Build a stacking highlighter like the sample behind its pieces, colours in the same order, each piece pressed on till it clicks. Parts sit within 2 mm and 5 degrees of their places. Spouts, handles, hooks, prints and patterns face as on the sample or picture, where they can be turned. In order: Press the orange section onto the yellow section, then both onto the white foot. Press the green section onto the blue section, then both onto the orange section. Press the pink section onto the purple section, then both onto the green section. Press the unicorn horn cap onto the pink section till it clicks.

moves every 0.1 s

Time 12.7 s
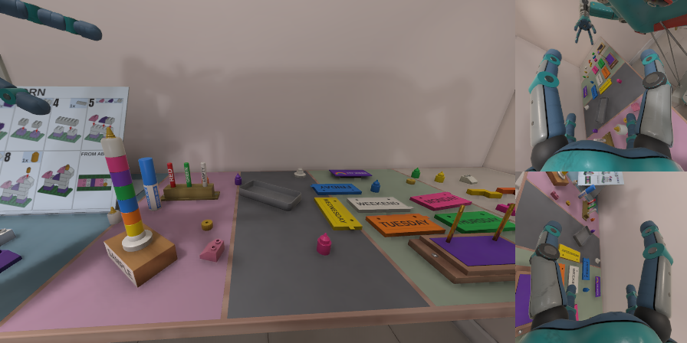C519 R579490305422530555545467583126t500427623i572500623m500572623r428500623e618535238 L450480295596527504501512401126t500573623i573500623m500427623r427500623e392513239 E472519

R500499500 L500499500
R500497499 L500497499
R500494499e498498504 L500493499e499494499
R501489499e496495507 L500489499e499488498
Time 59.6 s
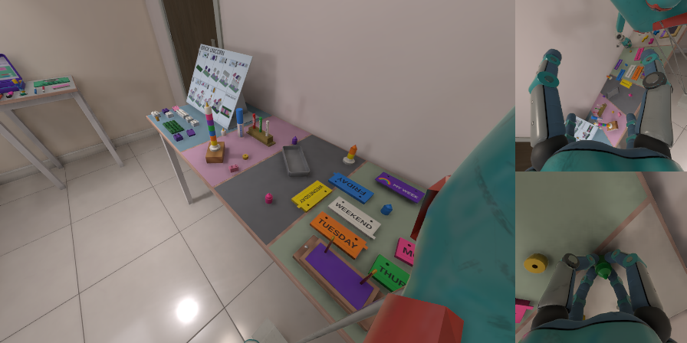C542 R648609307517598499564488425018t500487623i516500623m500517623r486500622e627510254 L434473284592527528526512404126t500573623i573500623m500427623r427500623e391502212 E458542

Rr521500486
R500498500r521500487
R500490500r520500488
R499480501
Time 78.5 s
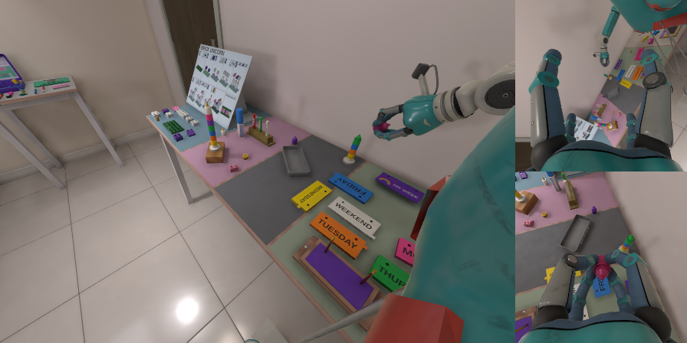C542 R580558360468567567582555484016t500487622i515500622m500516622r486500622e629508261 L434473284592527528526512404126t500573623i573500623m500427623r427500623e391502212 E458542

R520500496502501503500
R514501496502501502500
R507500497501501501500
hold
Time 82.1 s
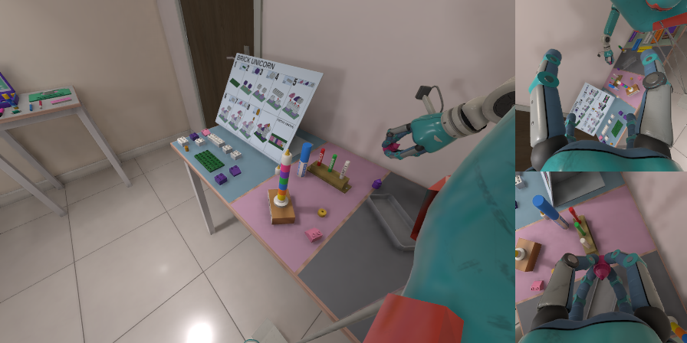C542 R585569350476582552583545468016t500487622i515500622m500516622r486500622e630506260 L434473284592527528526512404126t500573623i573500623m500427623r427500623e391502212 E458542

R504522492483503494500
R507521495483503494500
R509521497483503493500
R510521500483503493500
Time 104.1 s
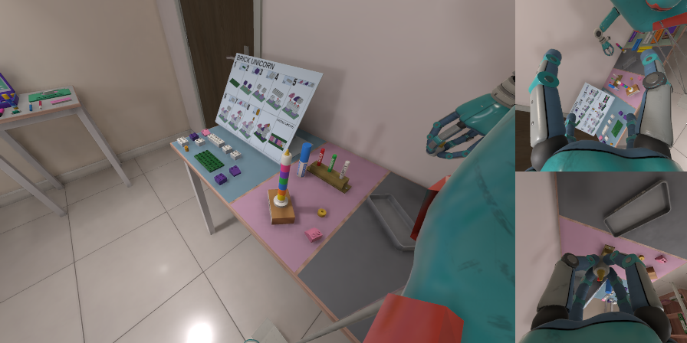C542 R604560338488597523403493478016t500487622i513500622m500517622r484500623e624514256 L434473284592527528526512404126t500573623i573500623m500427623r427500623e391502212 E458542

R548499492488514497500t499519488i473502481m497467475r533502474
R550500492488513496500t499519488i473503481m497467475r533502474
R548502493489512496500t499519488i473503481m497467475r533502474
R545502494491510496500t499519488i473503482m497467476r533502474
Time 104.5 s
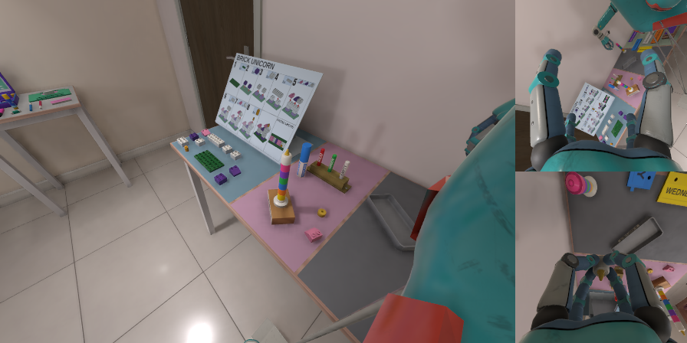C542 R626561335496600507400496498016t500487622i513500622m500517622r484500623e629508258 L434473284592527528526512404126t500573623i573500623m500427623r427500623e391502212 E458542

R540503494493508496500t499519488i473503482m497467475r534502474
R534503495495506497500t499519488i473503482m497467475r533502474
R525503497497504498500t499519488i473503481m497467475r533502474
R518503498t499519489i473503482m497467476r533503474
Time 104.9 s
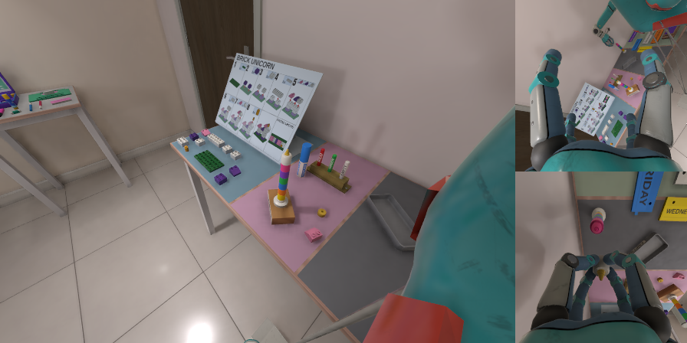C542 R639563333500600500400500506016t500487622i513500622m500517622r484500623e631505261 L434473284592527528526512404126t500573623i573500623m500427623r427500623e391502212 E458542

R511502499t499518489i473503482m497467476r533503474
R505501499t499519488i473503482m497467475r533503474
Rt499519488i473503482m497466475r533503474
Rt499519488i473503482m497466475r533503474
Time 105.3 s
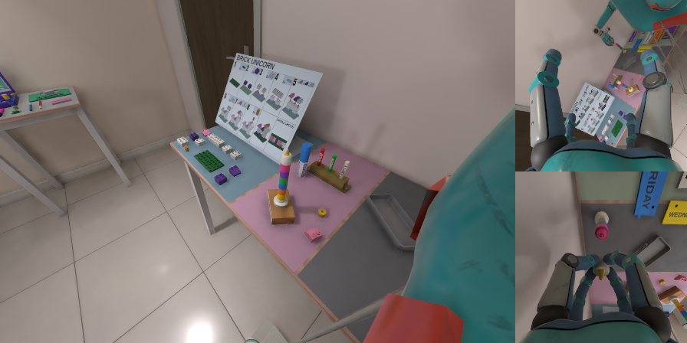C542 R641564333500600501400500506016t500487622i513500622m500517622r484500623e631505261 L434473284592527528526512404126t500573623i573500623m500427623r427500623e391502212 E458542

Rt499519488i474503482m497467475r534503474
Rt499519488i474503482m497467475r534503474
Rt499518488i474503482m497467475r534503474
Rt499518488i474503482m497467475r534503473
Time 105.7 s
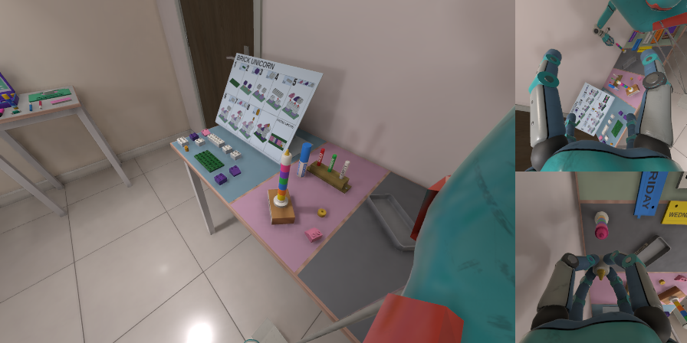C542 R641564333500600501400500506016t500487622i513500622m500517622r484500623e631505261 L434473284592527528526512404126t500573623i573500623m500427623r427500623e391502212 E458542

Rt499518488i474503482m496467475r534503473
R500499500t499518488i474503482m496467475r534503473
Rt499518488i474503482m496467475r534503473
Rt499518489i474503482m496467475r534503473
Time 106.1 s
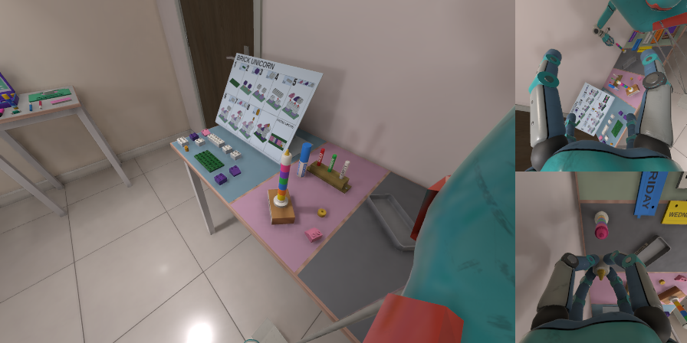C542 R641564333500600501400500506016t500487622i513500622m500517622r484500623e631505261 L434473284592527528526512404126t500573623i573500623m500427623r427500623e391502212 E458542

R500499500t499518489i474503482m496467475r534503473
Rt499518489i474504483m496467475r534503473
R501499499t499518489i474504483m496467475r534503473
R505501494t499518489i474504483m496467475r534503473
R510504488t499518489i474504483m496467475r534503473
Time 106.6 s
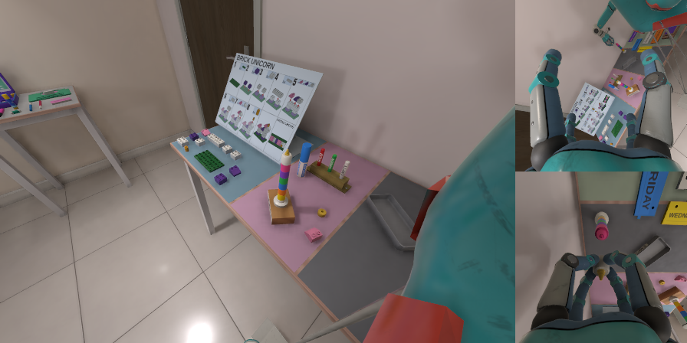C542 R642564332500600500400500506016t500487622i513500622m500517622r484500623e631504260 L434473284592527528526512404126t500573623i573500623m500427623r427500623e391502212 E458542

R512506485t499518489i474504483m496467475r534503473
R512507486t499518489i474504483m496467475r534503473
R508509491t499518489i475504483m496467475r534503473
R504511496t499518489i475504483m496466475r534503473
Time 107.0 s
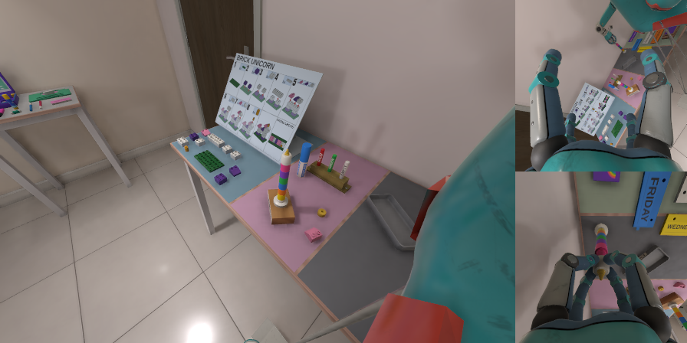C542 R646567327500600500400500506016t500487622i513500622m500517622r484500623e630505257 L434473284592527528526512404126t500573623i573500623m500427623r427500623e391502212 E458542

R501509499t499518489i475504483m496466475r534503473
R500506500t499518489i475504483m496467475r534503473
R501504499t499518489i475504483m496467475r534503473
R501504499t499517490i475504484m496467475r534503473
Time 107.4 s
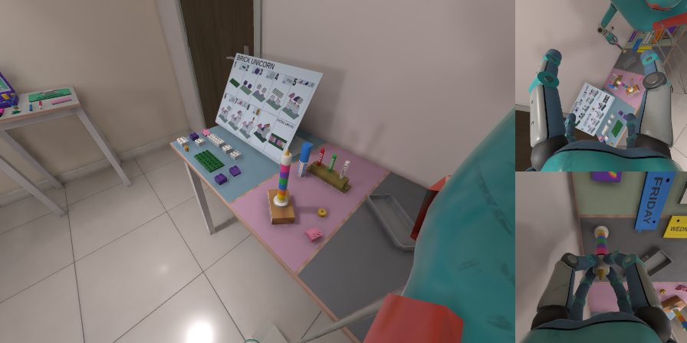C542 R647571326500600500400500506016t500487622i513500622m500517622r484500623e630506257 L434473284592527528526512404126t500573623i573500623m500427623r427500623e391502212 E458542

R500504500t499517490i475504484m496466475r534503473
R500504499t499517490i475504484m496467476r534503473
R500506498t499517490i475504484m496467476r534503473
R500508498499500500500t499517489i475504484m496467475r534503473
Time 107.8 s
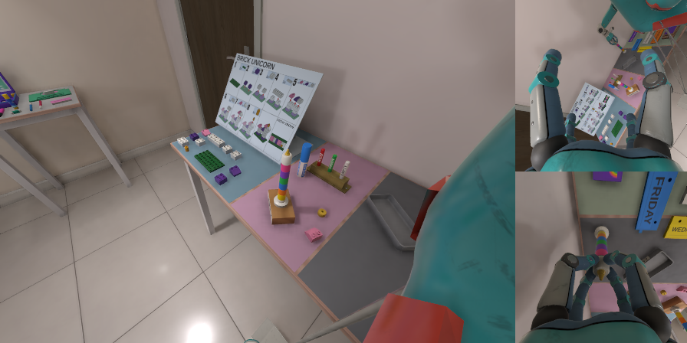C542 R647572326500600501400500506016t500487622i513500622m500517622r484500622e630506257 L434473284592527528526512404126t500573623i573500623m500427623r427500623e392502212 E458542

R500509498t499517489i475504484m496467475r534504473
R500510498t499517490i475504484m496467476r534504474
R500512497t499517490i475504484m496467476r534504473
R500513497t500521486i470500477m500468478r532500477
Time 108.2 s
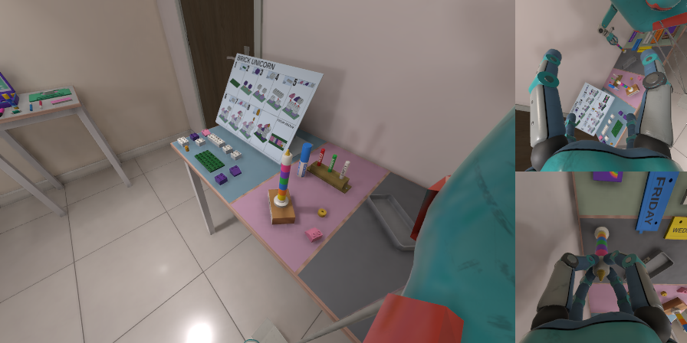C542 R647573326501600501400501506016t500487622i513500622m500516622r484500622e630507257 L434473284592527528526512404126t500573623i573500623m500427623r427500623e392502212 E458542

R500513497
hold
R500513497
hold
Rt500515491i477500486m500474485r526500485
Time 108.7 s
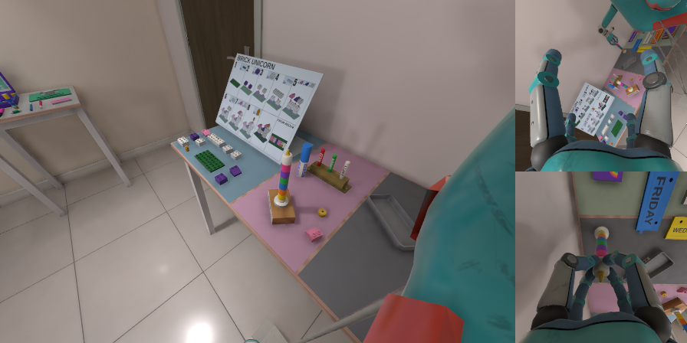C542 R647573326501600502400501506016t500488621i512500621m500517622r483500622e630507257 L434474284592527528526512404126t500573623i573500623m500427623r427500623e392502212 E458542

R500510498t500505497i492500496m500490496r510500496
R500507499t500499500i501500500m500501500r499500500
R501504499t500498500i502500500m500502500r498500500
R501501499t500497500i502500500m500503500r497500500
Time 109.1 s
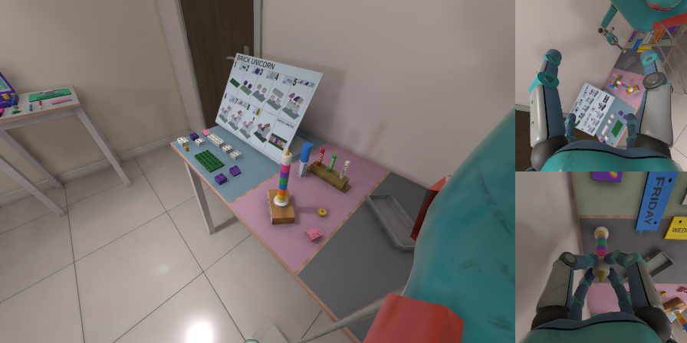C542 R647573326500600501400500506020t500485621i515500621m500519622r481500622e629506257 L434473284592527528526512404126t500573623i573500623m500427623r427500623e391502212 E458542

R501500500t500496500i503500500m500503500r496500500
R500497500t500490501i511500501m500508501r492500501
R499488500t500490502
R500478500m500505501r495500501
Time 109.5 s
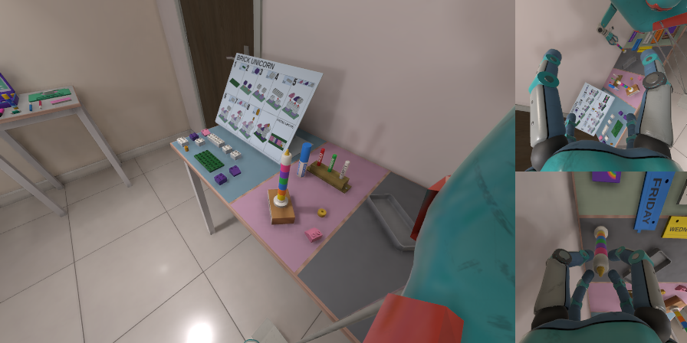C542 R647570326500600500400500506036t500476623i523500622m500525623r475500623e630505257 L434473284592527528526512404126t500573623i573500623m500427623r427500623e391502212 E458542

R500472500500500498500i504500501r498500500
R498471498499500495500e505489496
R496473496499500491500e501496493
R494476494498500488500e498502493
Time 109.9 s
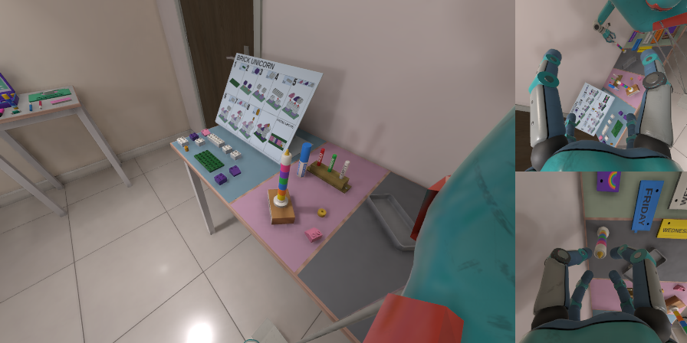C542 R646558325510599499401510506039t500474623i526500623m500526623r474500623e632501254 L434473284592527528526512404126t500573623i573500623m500427623r427500623e391502212 E458542

R492477494498500484500e500498495
R488479495498500483500
R485483499497500483500
R484487504497500484500e507490515
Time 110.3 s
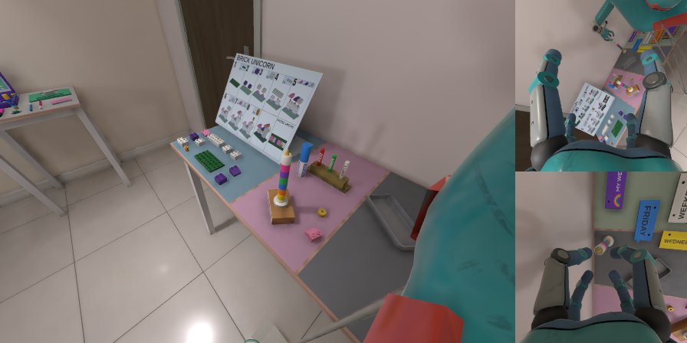C542 R641550324535594496407535505039t500474623i526500623m500526623r474500623e632499254 L434473284592527528526512404126t500573623i573500623m500427623r427500623e391502212 E458542

R486496508498500487500e505493519
R490504509499500490500
R494508507499500493500
R497509503499500495500
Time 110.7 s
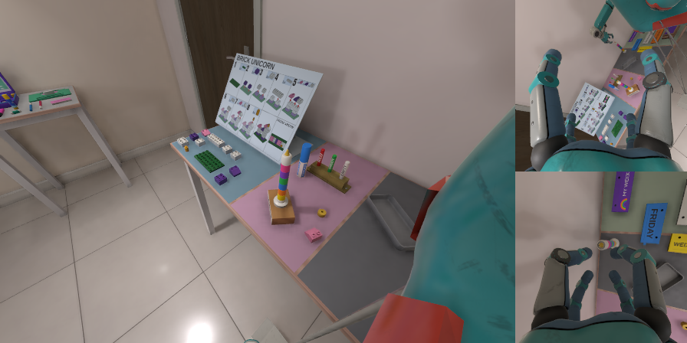C542 R637552327548588494413548504039t500474623i526500623m500526623r474500623e634499261 L434474284592527528526512404126t500573623i573500623m500427623r427500623e391502212 E458542

R499506501
R500502500500500499500
R500500500
hold
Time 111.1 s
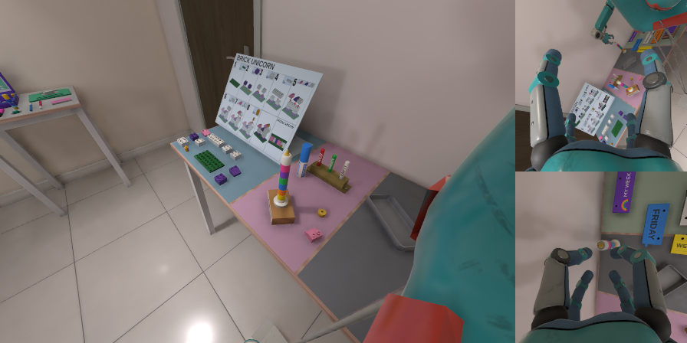C542 R637553327550587494414550504039t500474623i526500623m500526623r473500623e633500262 L434473284592527528526512404126t500573623i573500623m500427623r427500623e391502212 E458542

hold
hold
hold
hold
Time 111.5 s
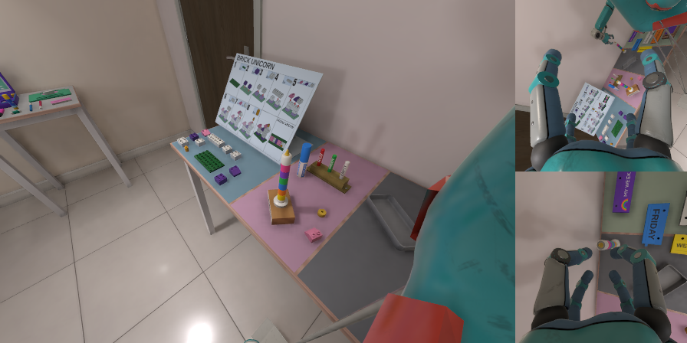C542 R637553327550587494413550504039t500474623i526500623m500526623r474500623e633500262 L434473284592527528526512404126t500573623i573500623m500427623r427500623e391502212 E458542

hold
hold
hold
hold
